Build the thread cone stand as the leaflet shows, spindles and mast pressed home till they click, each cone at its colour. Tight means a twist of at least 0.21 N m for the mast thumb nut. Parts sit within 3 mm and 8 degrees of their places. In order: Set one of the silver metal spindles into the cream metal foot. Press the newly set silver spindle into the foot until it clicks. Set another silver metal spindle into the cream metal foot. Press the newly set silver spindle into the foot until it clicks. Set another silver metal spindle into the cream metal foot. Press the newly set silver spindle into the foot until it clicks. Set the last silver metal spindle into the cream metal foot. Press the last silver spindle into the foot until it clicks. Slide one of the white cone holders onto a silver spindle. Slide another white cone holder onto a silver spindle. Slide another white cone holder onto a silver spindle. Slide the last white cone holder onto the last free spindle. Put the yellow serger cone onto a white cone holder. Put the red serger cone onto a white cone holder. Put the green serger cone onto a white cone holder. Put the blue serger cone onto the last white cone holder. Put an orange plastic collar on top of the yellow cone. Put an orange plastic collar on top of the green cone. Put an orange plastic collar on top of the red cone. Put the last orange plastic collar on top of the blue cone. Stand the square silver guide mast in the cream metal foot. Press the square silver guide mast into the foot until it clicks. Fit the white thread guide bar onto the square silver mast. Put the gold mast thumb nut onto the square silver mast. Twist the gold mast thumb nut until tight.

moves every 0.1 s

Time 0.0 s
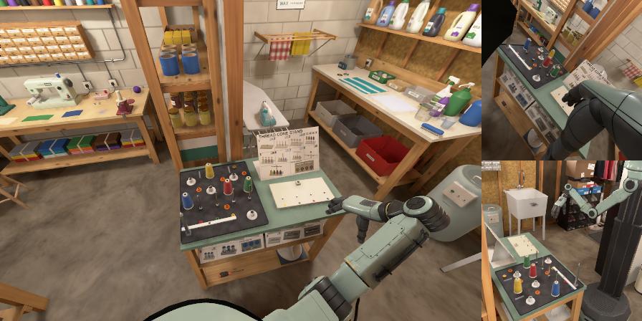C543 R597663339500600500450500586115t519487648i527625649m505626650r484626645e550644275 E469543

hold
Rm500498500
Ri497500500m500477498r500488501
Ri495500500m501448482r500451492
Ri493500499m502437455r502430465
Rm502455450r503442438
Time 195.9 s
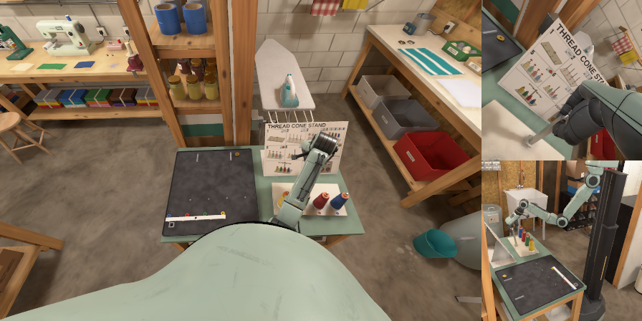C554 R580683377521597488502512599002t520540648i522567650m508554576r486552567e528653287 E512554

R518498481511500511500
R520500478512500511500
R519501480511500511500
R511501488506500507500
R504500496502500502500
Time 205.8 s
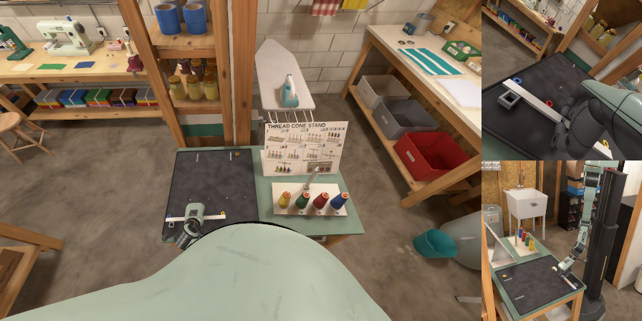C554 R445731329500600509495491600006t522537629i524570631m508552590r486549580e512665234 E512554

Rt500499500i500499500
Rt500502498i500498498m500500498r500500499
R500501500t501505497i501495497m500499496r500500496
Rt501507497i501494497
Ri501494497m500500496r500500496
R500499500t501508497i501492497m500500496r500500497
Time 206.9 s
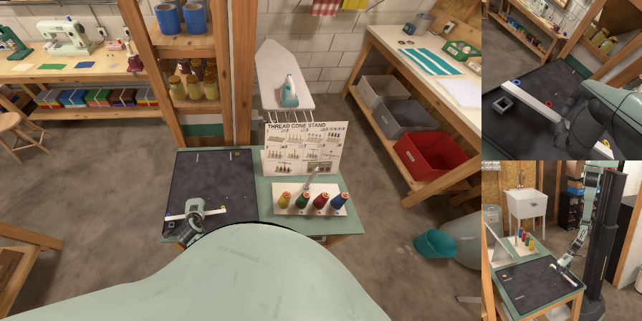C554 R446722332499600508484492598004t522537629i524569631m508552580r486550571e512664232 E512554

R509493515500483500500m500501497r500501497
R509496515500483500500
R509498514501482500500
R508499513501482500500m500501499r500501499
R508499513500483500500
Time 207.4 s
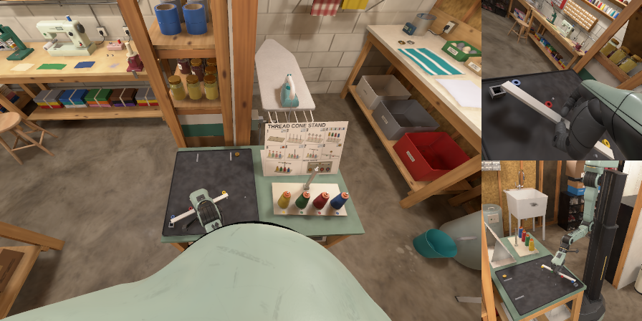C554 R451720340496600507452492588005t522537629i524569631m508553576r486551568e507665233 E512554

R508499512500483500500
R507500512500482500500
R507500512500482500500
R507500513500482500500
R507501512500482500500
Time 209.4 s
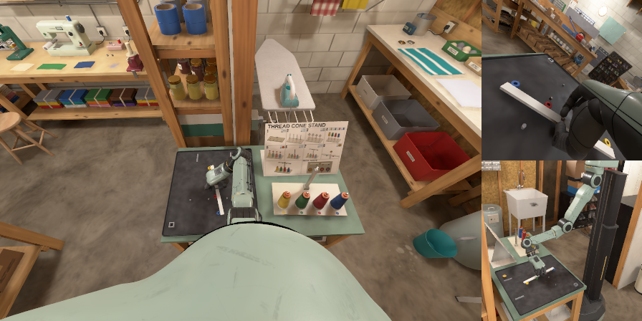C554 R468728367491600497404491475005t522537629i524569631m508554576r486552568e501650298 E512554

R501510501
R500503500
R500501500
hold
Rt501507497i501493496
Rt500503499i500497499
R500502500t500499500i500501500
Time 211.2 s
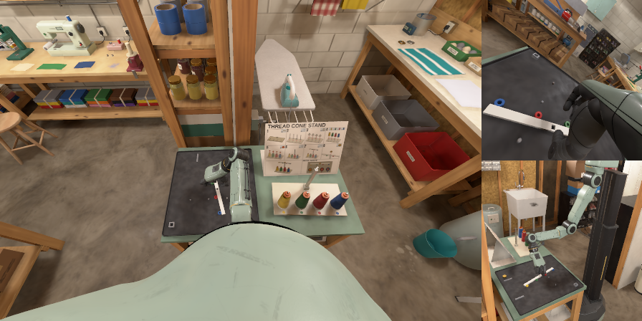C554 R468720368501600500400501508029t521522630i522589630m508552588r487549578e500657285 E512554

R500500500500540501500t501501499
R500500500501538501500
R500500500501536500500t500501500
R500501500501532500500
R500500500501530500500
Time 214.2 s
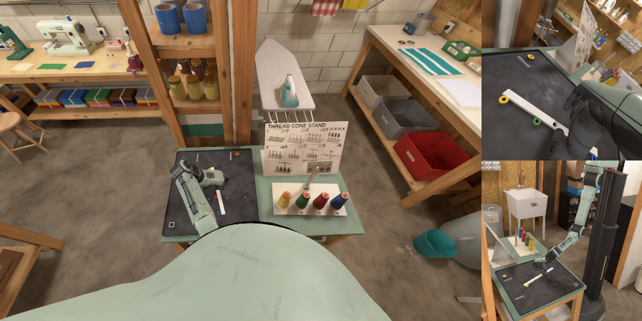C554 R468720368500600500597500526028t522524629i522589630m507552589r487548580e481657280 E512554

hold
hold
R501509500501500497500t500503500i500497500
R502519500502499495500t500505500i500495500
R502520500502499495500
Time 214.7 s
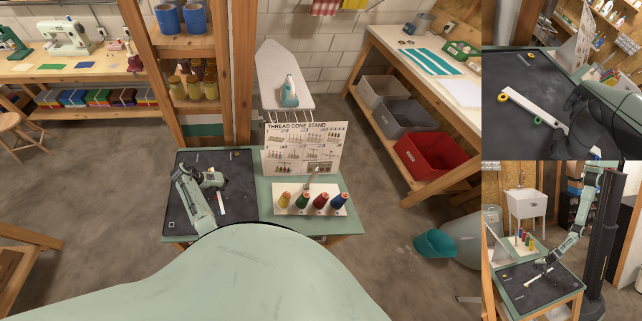C554 R468724368504600501596496527024t522526629i522586630m507552589r487548580e480657281 E512554

R501516500501499495500t500504500i500495500
R501512500501499497500i500495500
R500509500i500495500
R501505500t500502500i500495500
R500502500t501503500i501495500
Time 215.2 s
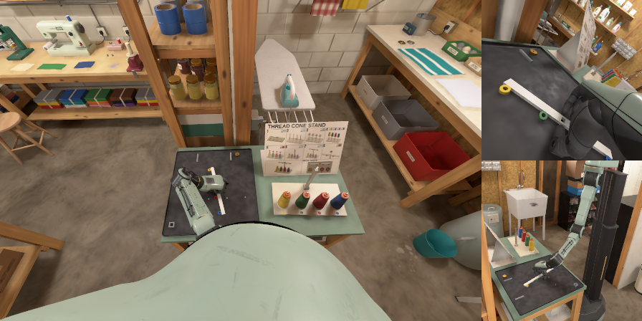C554 R469731368508600502596491528017t522530629i523580631m507552589r487548580e479656282 E512554

R500501500t501503500i501495500
R500501500t500503500i500495500
Rt500503500i500495500
Rt500503500i501495500
Rt500503500i501495500
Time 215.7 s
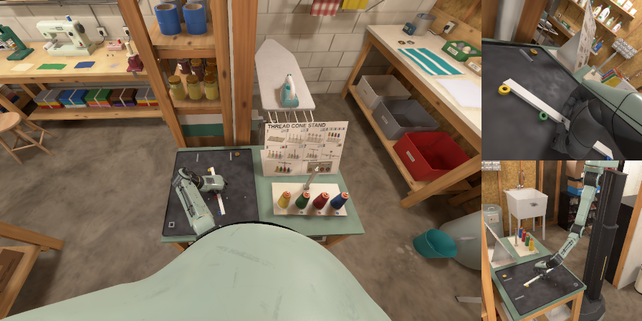C554 R469731368508600502596492528007t522536629i524572631m507552589r487548580e479656282 E512554

Rt500504500i501495500
R500501500t500500499i500499499
Rt500503498i500496497m500500498r500500498
Rt501505497i501494496m501500496r500500496
Rt500506498
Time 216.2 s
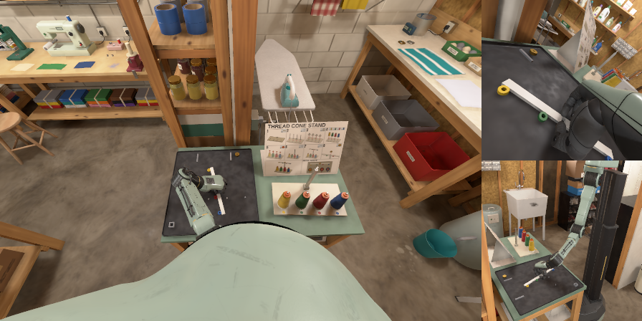C554 R469731368508600502596492528005t523537628i524570630m508552586r487548577e479656282 E512554

R500499500t500507498i501493497m500500496r500500496
R500490500i501492497m500500496r500500497
R501478500m500500496r500500497
R507467500500499500500m500500496r500501497
R514460500500497500500
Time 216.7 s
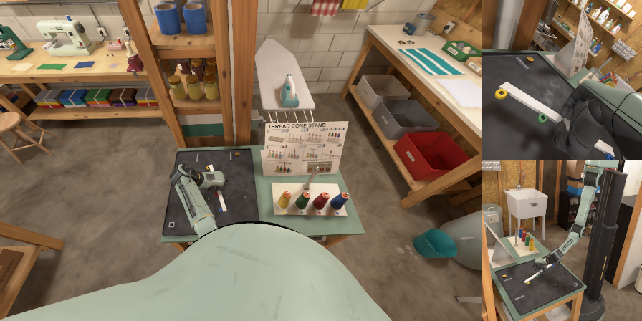C554 R471720368508600503595492529005t522537629i524569631m508552580r487549572e481657280 E512554

R523459500500495500500t501508497m500500496r500501497
R532461500500493500500
R538464500500490500500m500501497r500501497
R541467501500489500500
R544470501500488500500
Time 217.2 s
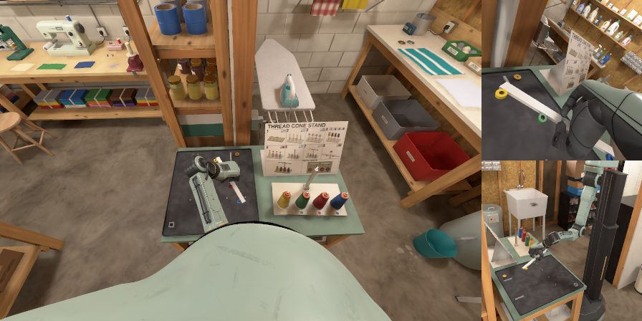C554 R487701368506600504590493543005t522537629i524569631m508553576r486550568e491662271 E512554

R546473500500486500500m500501499r500501499
R546475500500485500500
R547476501500485500500
R547477501500485500500
R548479500500484500500
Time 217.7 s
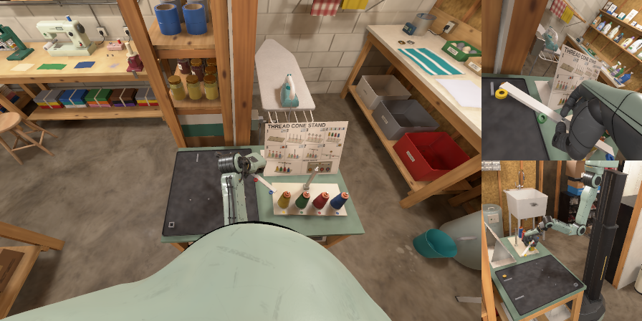C554 R515686368503600504572495569005t522537629i524569631m508554575r486551567e500664263 E512554

R549480500500483500500
R549480501500483500500
R549481501500484500500
R549482501500484500500
R549483501500483501500
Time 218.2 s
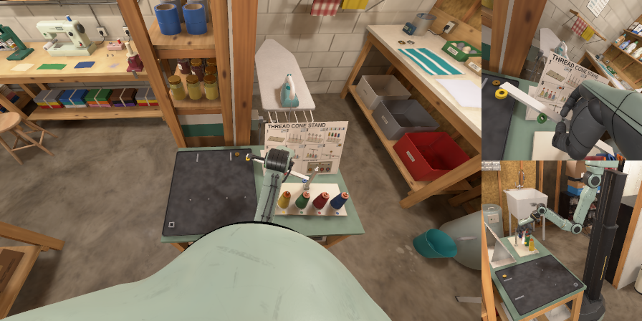C554 R543676369500600504546496589005t522537629i524569631m508554575r486551567e508663266 E512554

R550483501500483500500
R551485501499484500500
R551487501499485500500
R551489501499485500500
R550492501499486500500
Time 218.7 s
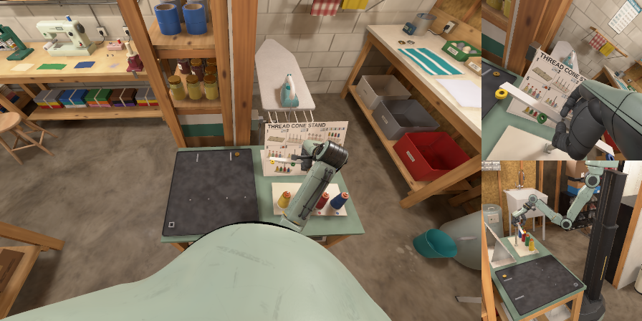C554 R571669369498600502517498599005t522537629i524569631m508554575r486551567e525657277 E512554

R548499501500488500500
R542507500500490500500
R528515500500493500500
R514519500
R504513500500500499500
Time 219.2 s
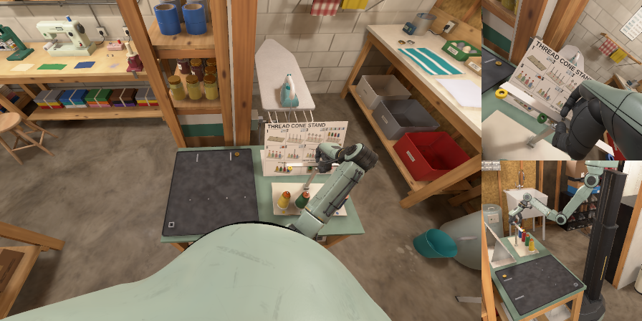C554 R587675369496600501503499600005t522537629i524569631m508554575r486551567e537652281 E512554

hold
hold
hold
hold
hold
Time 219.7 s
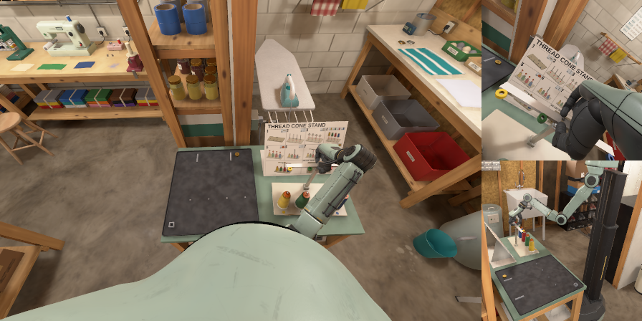C554 R587675369497600501503499600005t522537629i524569631m508554575r486551567e537652281 E512554

R500499500500499500500
hold
R500499500
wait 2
R499502500501503501500
R499505500501505501500
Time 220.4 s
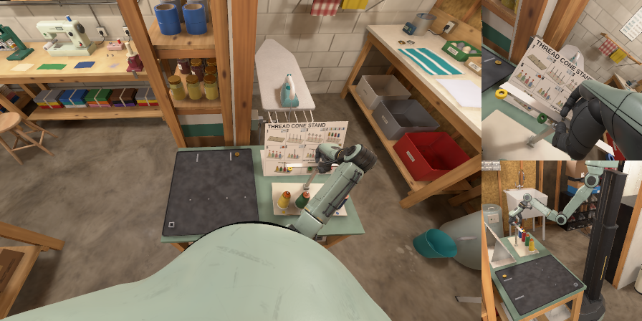C554 R587676369497600502504498600005t522537629i524569631m508554575r486551567e537652280 E512554

R500507500499503501500
R500507500497501500500
R500507500497500500500
R500507500498500500500
R501505501
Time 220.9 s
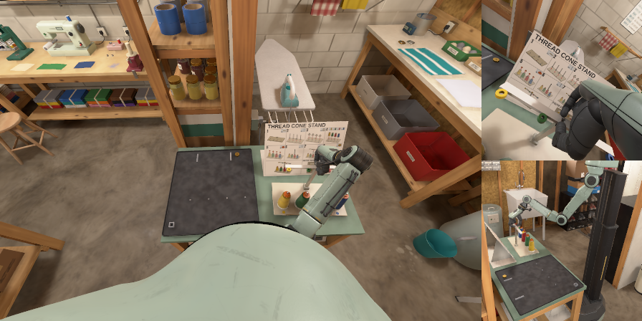C554 R587680369496600498507502600005t522537629i524569631m508554575r486551567e536652281 E512554

R501504501
R499503501
R496502500t502508497
R499500500
R503500500
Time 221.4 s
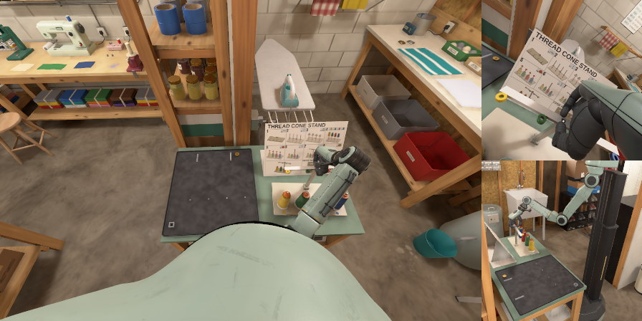C554 R586681369496600498507502600005t522538629i524569631m508554575r486551567e536653281 E512554

R501501498
R498501496502500500500
R499501497503500500500
R500502499504500500500
R500503500505500500500
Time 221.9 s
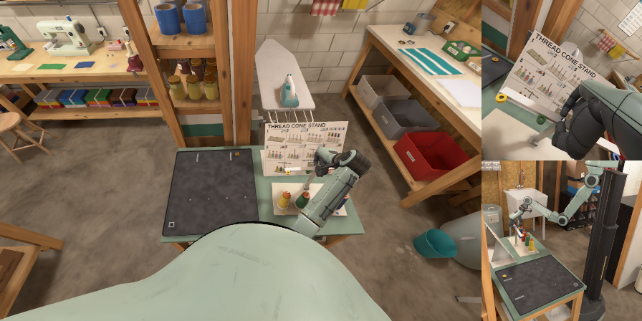C554 R587682368496600503507498600005t523538629i524569631m508554575r486551567e535654278 E512554

R500503500504500500500
R500502500502500500500
hold
hold
Rt501505498i501494497
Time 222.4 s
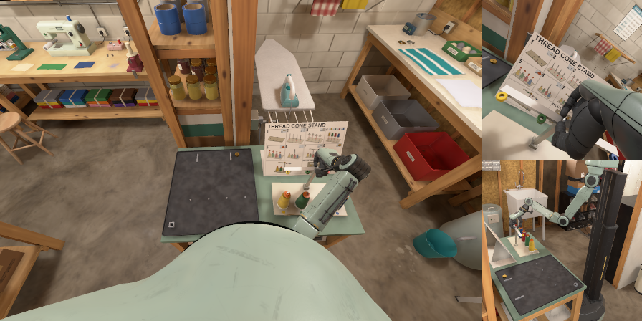C554 R587683369496600506507494600005t523538629i524569631m508554575r486551567e534655277 E512554

R500501500t500502499i500498499
Rt500499500i500501500
R500500500
Rt500499500i500501500
R500499500t500498500i500501500
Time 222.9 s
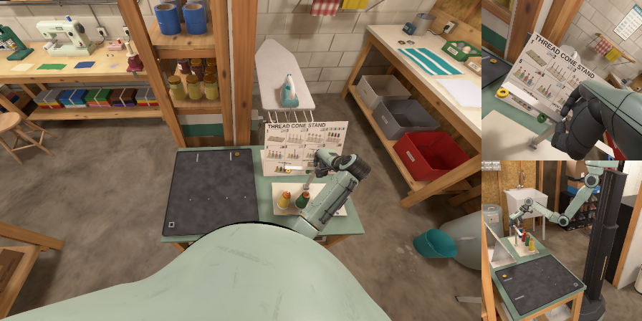C554 R587683369496600506507494600007t523537629i524571631m508554575r486551567e534655277 E512554

R500498500t500496500i499503500
R500495500t500494500i499508499m500499504r500499504
R500486500t500492500i499511499m500498508r500497507
R500475500t500491500i499512499m500499510r500497508
R500467500t499494500i499508500m500500508r500499507
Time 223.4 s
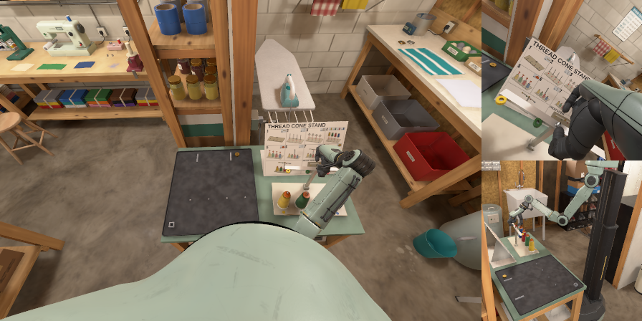C554 R587674369496600507507494600024t523525629i523584630m508552585r487548575e535654278 E512554

R500465500t499498500m500500506r500500505
R500478500t500501500
R500493500500500500500r500500502
Rt500501500
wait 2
Rt500498504i500504506m499500505
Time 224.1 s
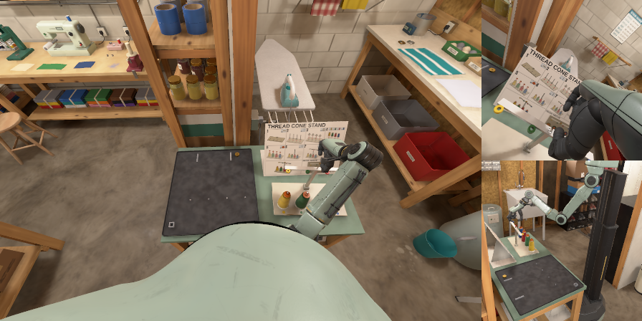C554 R587667369496600507507494600025t522526629i522586630m508552589r487548580e538652281 E512554

Rt500488515i501516517m498506527
Rt500475519i503529518m498534551
Rt500469514i508528511m501563551
Rt499476504i507518502m502558530
Rt498488499i505508499m501536507
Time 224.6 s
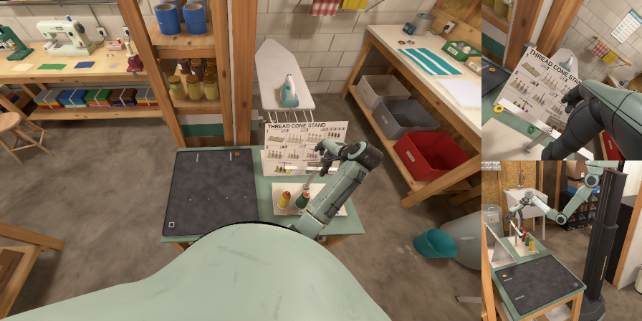C554 R587667369496600507507494600103t522493649i529622650m507608650r487548580e538652281 E512554

Rt498494498m501518500
Rt498497499
hold
hold
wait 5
R497500500t500502501i500501500
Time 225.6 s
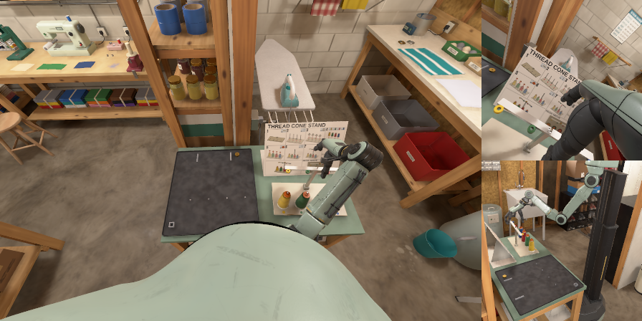C554 R587667369496600507507494600115t519487647i531624650m508626650r487548580e538652281 E512554

R485504497t500509501i500497500m500496500
R472509495500499500500t500512501i500493500m500493500
R460513494t500513500i500490500m500490500
R453515494499499500500t500511500i500490500m500489500
R450516496499498500500t500511500i500490500m500489500
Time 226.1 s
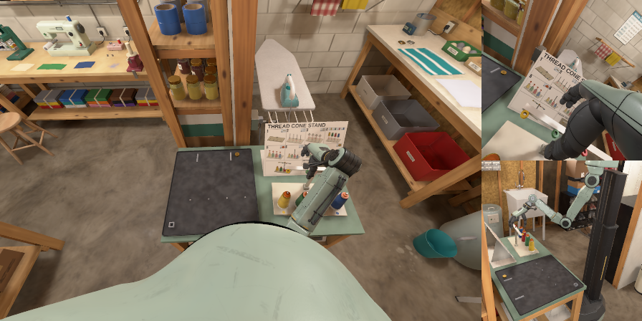C554 R570672367497600506506494600092t519503649i531612650m508615650r487548580e527658274 E512554

R450516499499498500500t500511500i500490500m500489500
R451516502499498500500t500511500i500490500m500490500
R452516505499498500500t500511500i500490500m500490500
R452516509499498500500t500510500i500490500m500490500
R452516514499498500500t500502500i500490500m500489500
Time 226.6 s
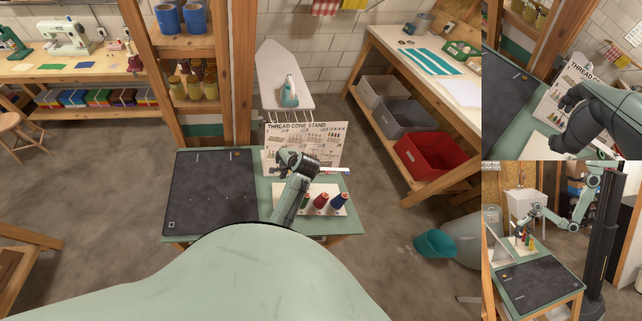C554 R543681369498600504503496600058t519520649i530596650m508598650r487548580e513662267 E512554

R454516518499498500500t500501500i500495500m500495500
R456516522500498500500t500502500i500496500m500495500
R459516527500498500500
R462516531500498500500i500497500
R465517535500498500500t500499500i501500500
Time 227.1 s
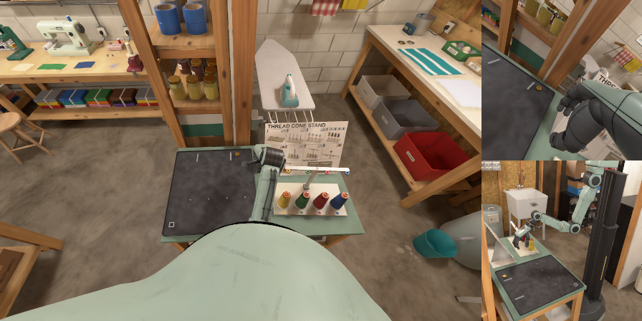C554 R519690382498600502499498600048t519523649i530589650m508590650r487548580e507662271 E512554

R468517538500498500500t500501500i500501500
R472517540500498500500i500501500
R476518542500498500500t500501500
R479519542
R482519542501499500500
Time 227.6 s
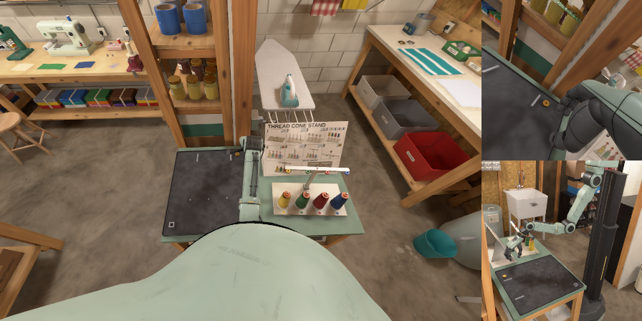C554 R504700404499600500496500600047t519523649i531589650m508589650r487548580e505655289 E512554

R486518539501498499500
R489518536
R492519532501499500500
R495521526
R496521521
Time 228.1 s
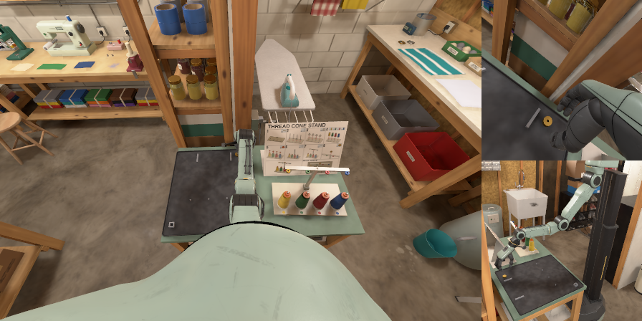C554 R498712422500600499493501600047t519523649i531589650m508589650r487548580e503644307 E512554

R498514513
R500505505
R502500501
hold
hold
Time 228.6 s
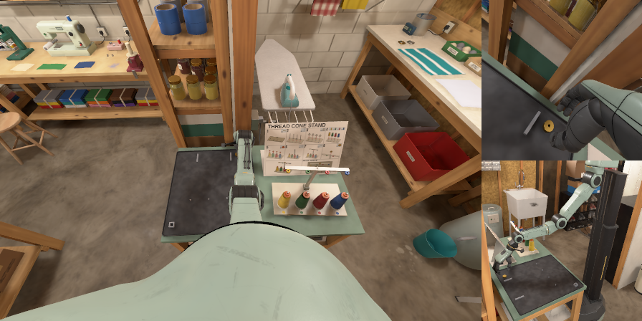C554 R497715426500600500493500600047t519523649i531589650m508589650r487548580e503640312 E512554

hold
hold
R501500500
hold
hold
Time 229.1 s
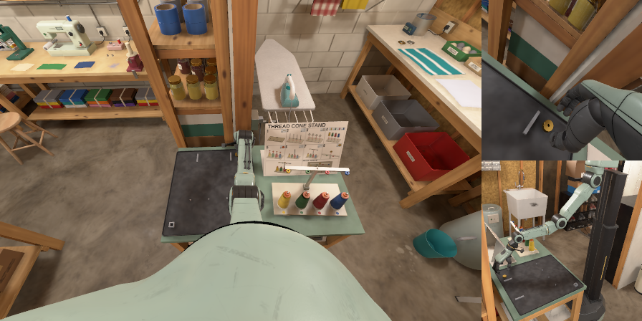C554 R498715426500600500493500600047t519523649i531589650m508589650r487548580e503641312 E512554

hold
R497509499t500503500i500497500m500497500
R495518498t500506500i500493500m500494500
R495520498t500509500i500491500m500491500
R496517499t500510500i500490500m500490500
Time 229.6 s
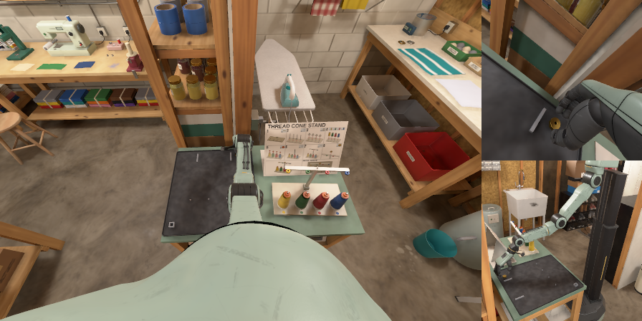C554 R496723425500600500493500600032t519530649i531581650m508582650r487548580e502639313 E512554

R498513499t500511500i500489500m500489500
R500508500t500509500i500494500m500495500
R500504500t500499500i500499500m500499500
R500504499t501504498i499498499m500499499r500500499
Rt501509497i499495498m500496498r500500497
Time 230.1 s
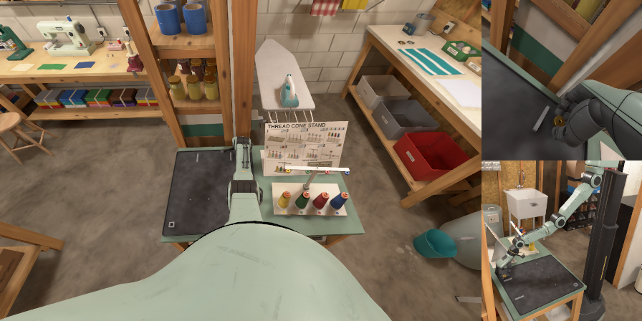C554 R495725425500600500493500600022t519535649i531576650m508576650r487548579e502638315 E512554

Rt501513497i499493498m500494498r500500496
Rt501512497i499494498m500495498
Rt501513496i499494498r500500497
Rm500495498r500500497
R500496500t501512497r500500497e500495500
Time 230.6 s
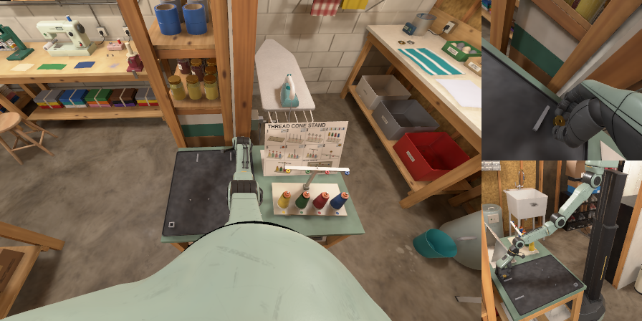C554 R495726425500600500493500600020t519536648i531575650m508575649r487548573e502638315 E512554

R500488500r500501497e500486501
R500479500e500480500
R500475500r500501497e500479499
R500475499e500481498
R500478500r500501497e500480500
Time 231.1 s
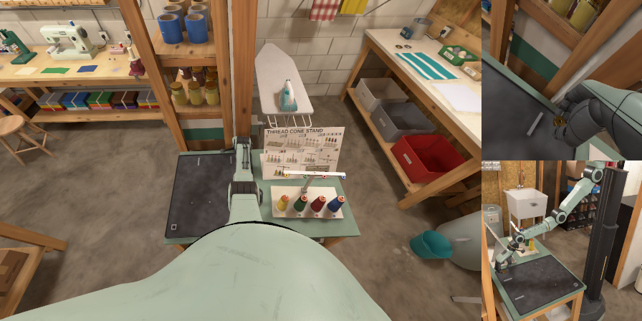C554 R495725425500600500493500600020t519536648i531575650m508575649r486550569e502639314 E512554

R500486500e500478503
hold
R500499500r500501499
hold
hold
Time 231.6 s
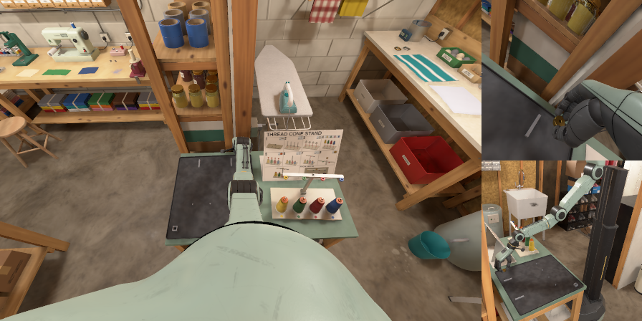C554 R495726425500600500493500600020t519536648i531575650m508575649r486551567e502638315 E512554

hold
R506494492500498500500
R513489484500495500500
R518485478500494500500
R520482475500493500500
